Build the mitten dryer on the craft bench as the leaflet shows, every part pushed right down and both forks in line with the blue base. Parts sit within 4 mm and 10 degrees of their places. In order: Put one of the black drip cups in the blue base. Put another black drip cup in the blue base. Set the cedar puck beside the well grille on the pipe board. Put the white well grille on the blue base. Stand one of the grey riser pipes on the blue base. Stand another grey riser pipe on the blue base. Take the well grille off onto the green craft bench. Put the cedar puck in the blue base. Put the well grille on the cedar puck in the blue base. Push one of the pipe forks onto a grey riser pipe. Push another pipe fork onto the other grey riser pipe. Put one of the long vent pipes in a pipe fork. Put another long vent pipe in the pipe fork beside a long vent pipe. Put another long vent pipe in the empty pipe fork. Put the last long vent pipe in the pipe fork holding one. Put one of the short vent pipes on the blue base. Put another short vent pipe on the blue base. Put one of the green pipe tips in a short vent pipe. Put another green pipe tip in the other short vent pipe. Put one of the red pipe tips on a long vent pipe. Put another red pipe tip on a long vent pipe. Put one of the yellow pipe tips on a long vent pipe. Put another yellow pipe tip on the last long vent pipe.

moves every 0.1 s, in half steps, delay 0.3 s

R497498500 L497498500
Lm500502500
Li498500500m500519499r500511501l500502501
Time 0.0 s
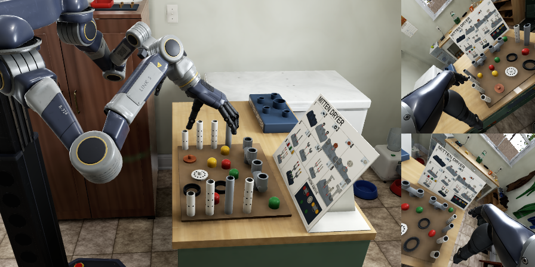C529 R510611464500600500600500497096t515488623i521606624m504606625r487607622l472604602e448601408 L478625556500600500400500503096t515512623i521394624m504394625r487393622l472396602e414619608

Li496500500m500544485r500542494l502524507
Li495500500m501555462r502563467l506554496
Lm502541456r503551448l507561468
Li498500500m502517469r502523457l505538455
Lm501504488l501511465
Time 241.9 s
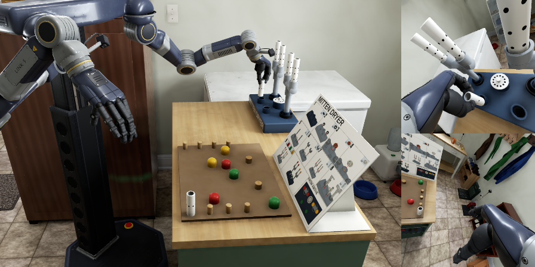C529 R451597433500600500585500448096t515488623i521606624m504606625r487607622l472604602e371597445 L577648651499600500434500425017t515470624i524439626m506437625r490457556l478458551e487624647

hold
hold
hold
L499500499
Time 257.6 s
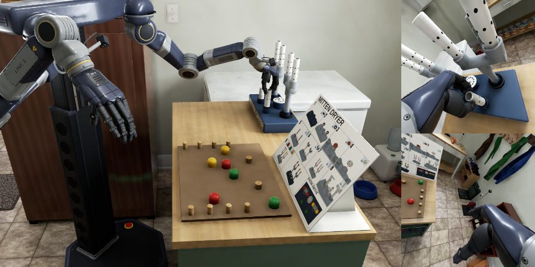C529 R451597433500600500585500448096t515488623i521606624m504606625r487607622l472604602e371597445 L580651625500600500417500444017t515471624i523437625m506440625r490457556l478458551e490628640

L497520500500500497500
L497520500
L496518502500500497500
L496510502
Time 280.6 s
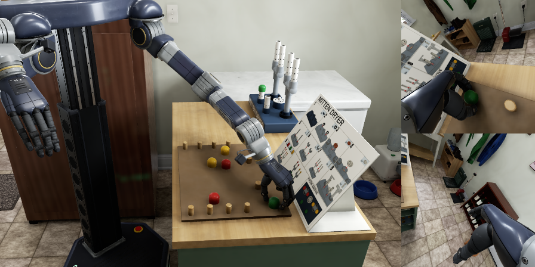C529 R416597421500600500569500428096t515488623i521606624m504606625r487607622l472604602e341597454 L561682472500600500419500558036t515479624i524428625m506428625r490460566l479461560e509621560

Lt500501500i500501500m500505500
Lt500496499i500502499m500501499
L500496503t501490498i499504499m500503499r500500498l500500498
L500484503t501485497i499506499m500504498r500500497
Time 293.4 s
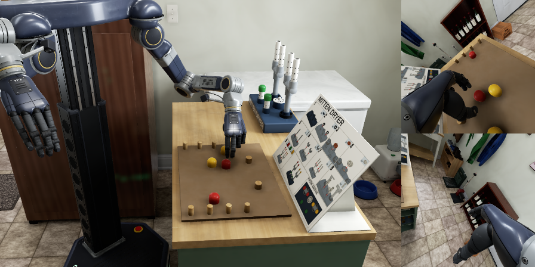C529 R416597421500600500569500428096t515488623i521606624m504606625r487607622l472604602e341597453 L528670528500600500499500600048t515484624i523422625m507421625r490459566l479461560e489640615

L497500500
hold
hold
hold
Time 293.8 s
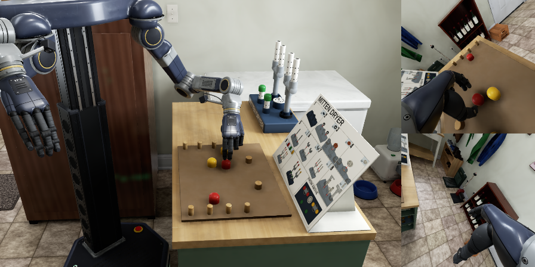C529 R416597421500600500569500428096t515488623i521606624m504606625r487607622l472604602e341597453 L527671527500600500501500600048t515484624i523422625m507421625r490459566l479461560e489640615

hold
hold
L500500503
hold
L500498503
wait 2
L499516501t500498500i500501500m500501500
L497534500t500493499i500503499m499503499r500500498l500500499
L497540500t500497500i500501500m499501500r500500499
L497538500t500493499i500504500m500504500r500500498
L497532500t499503501i500500501m500500501r500500501l501500501
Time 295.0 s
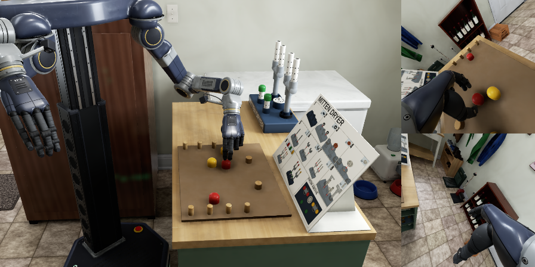C529 R416597421500600500569500428096t515488623i521606624m504606625r487607622l472604602e341597453 L527673527500600500501500600046t515483624i523422625m507422625r490459566l479461560e488641614

L499522501t499503500
L500510503m500499500
Lt500502500
hold
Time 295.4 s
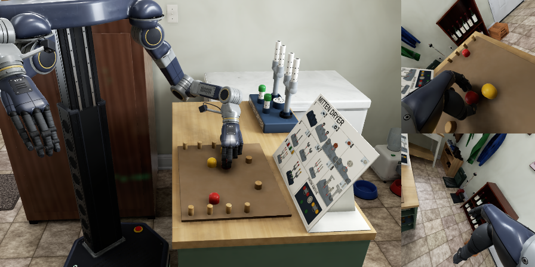C529 R416597421500600500569500428096t515488623i521606624m504606625r487607622l472604602e341597453 L527681527500600500501500600040t515480624i523425626m506424625r490459566l479461559e485643613

hold
L499500501t500495500i500506500m500505500
L499502501
Lt500495500i500506500m500505500
Lt500496500i500507500m500505500
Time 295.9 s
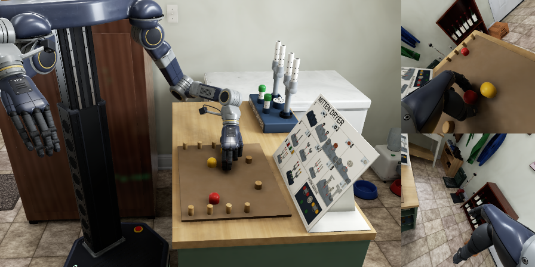C529 R416597421500600500569500428096t515488623i521606624m504606625r487607622l472604602e341597453 L527682527500600500501500600042t515482624i523425626m506425625r490459566l479461560e484643613

Lt500496500i500506500m500505500
Lt500496500i500507500m500505500
Lt500500499i500501499m500502500
Lt501494499i500504499m500502499r500500499l500500499
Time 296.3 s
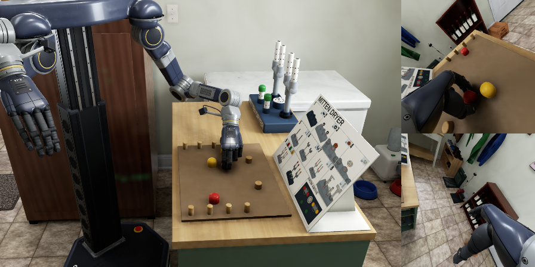C529 R416597421500600500569500428096t515488623i521606624m504606625r487607622l472604602e341597453 L527682527500600500501500600030t515477625i523433626m506432625r490459566l479461560e484643613

L500496503t501487497i499506498m500504498r500500497l500500498
L500484503t502483497i499508498m500506498l501500497
L499472501m500506498r500500497
L499478501i499509498r500500497l501500497e513490504
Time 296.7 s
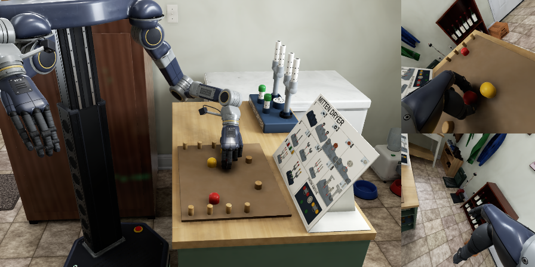C529 R416597421500600500569500428096t515488623i521606624m504606625r487607622l472604602e341597453 L527682527500600500501500600028t515477624i524435626m506433625r490459565l479461559e484643613

Lt501485496r500500497e509492505
Lr500500497l500500498
Lr500500497l500500498
hold
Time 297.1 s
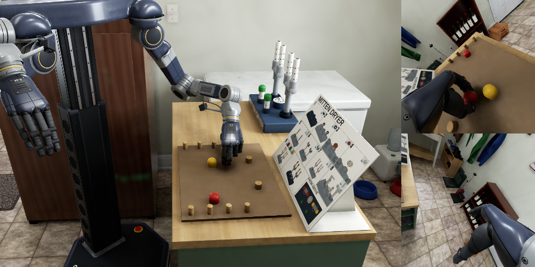C529 R416597421500600500569500428096t515488623i521606624m504606625r487607622l472604602e341597453 L527678527500600500501500600027t515475624i524435626m506433625r490460561l479461555e486642614

Lm499507497r500499497l500499498
L499496501
L502474504500498500500
L506450511500494500500t502485496m500506498r499499499l500499499
L516430527500486500500
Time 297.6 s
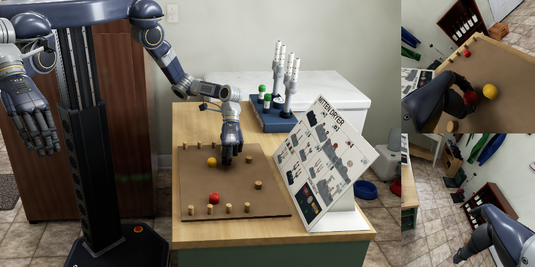C529 R416597421500600500569500428096t515488623i521606624m504606625r487607622l472604602e341597453 L527678527500600500501500600026t515475624i524435626m506433625r490459558l479460553e486642614

L529422542500476500500
L532432547500468500500r500499499l500499499
L532448547500464500500
L532460545500464500500e499492518
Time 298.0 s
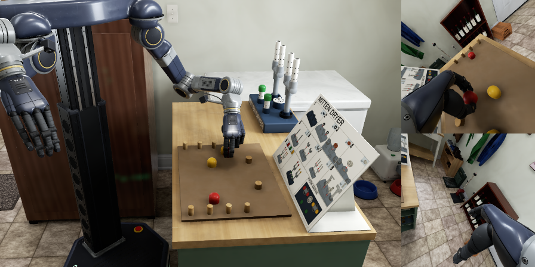C529 R416597421500600500569500428096t515488623i521606624m504606625r487607622l472604602e341597453 L530666530500600500493500600026t515475624i524435626m506433625r490458557l478459552e489639617

L531468543500464500500
L529474542500462500500
L526476542500462500500
L525476540500464500500
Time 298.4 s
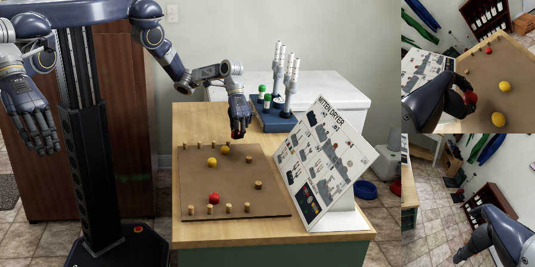C529 R416597421500600500569500428096t515488623i521606624m504606625r487607622l472604602e341597453 L537655540500600500466500594026t515475624i524435626m506433625r490457556l478458551e488638621

L523476539500464500500
L523478539501464501500
L523478539500464500500
L523478539500464500500e506492508
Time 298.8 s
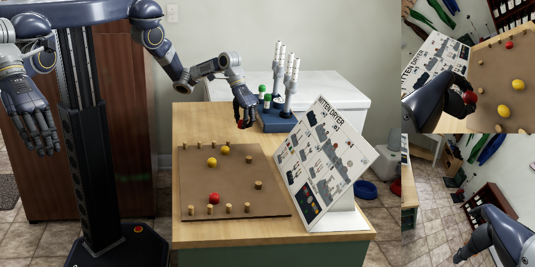C529 R416597421500600500569500428096t515488623i521606624m504606625r487607622l472604602e341597453 L543650549500600500441500581026t515475624i524435626m506433625r490457556l478458551e486638622

L525478540500462500500e510490510
L524476542501464499500
L522476541501464499500
L524476542500464500500
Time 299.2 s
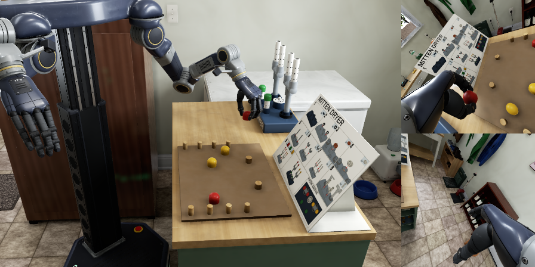C529 R416597421500600500569500428096t515488623i521606624m504606625r487607622l472604602e341597453 L549645557500600500421500561026t515475624i524435626m506433625r490457556l478458551e487637623

L524476542500464500500
L524476545501462501500
L524476545501462501500
L525474546500464500500
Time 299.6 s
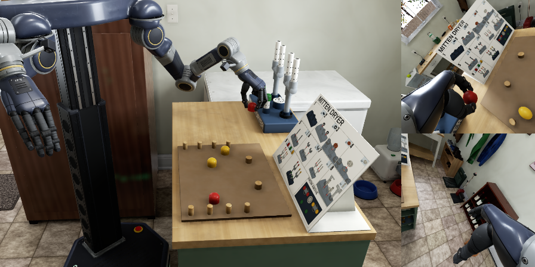C529 R416597421500600500569500428096t515488623i521606624m504606625r487607622l472604602e341597453 L554640566500600499407500537026t515475624i524435626m506433625r490457556l478458551e490635624

L525474549501464499500e519478509
L525472552501464499500e520474511
L525470555500464500500e523476508
L525470555500464500500e524476507
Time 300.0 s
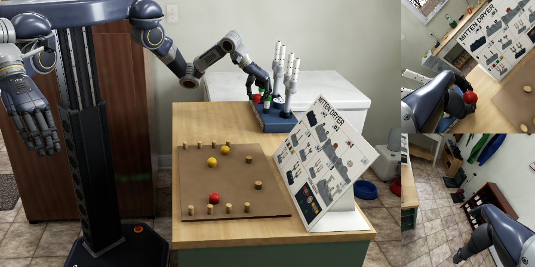C529 R416597421500600500569500428096t515488623i521606624m504606625r487607622l472604602e341597453 L560635576500600500400500509026t515475624i524435626m506433625r490457556l478458551e494631625

L527468559500462500500e524472507
L530466564500462500500t503485497i498510497r500499500e524468509
L530462570501464499500
L531458577503464500500
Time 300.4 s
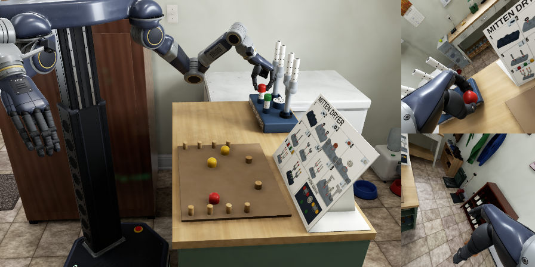C529 R416597421500600500569500428096t515488623i521606624m504606625r487607622l472604602e341597453 L566628588500600500402500481026t515475624i524435626m506433625r490457556l478458551e499626627

L534456583501464501500
L534454588500466500500
L535452591500470500500e517450519
L533452593501474499500e515448522
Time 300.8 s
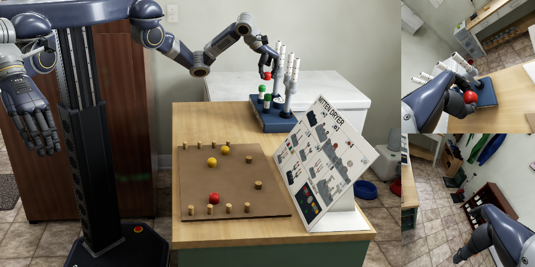C529 R416597421500600500569500428096t515488623i521606624m504606625r487607622l472604602e341597453 L574620603499600500411500455027t516476625i523435626m506434625r490457556l478458551e504618629

L532452594501478499500e513448521
L529452594501480499500
L529450594501484499500
L527450593501488499500
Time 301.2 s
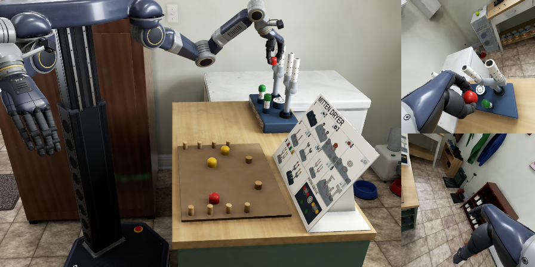C529 R416597421500600500569500428096t515488623i521606624m504606625r487607622l472604602e341597453 L582610623499600500423499436027t516476625i523435626m506434625r490457556l478458551e507606634

L526452594501490499500
L523452597501490499500
L522452596501492499500t501485496i499509497
L520456594
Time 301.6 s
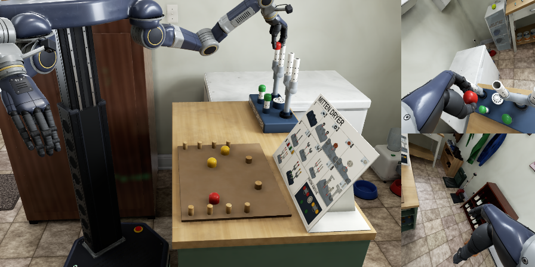C529 R416597421500600500569500428096t515488623i521606624m504606625r487607622l472604602e341597453 L589599644499600499431499428027t516476625i523435626m506434625r490457556l478458551e510594636

L518466592501498499500
L514490575
L510512554
L505520530
